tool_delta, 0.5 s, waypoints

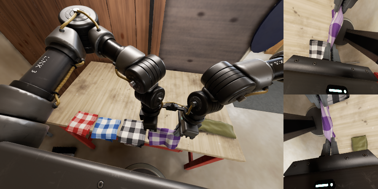R 153 463 174, -17 98 -7, 18 10 98, 5. L 51 463 194, 13 98 -12, -19 -10 -98, 4. Base. Camera 1450, 0 77 64, 100 0 0

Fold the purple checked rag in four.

R500508503501500500502 L500492502499500500496 B493500500
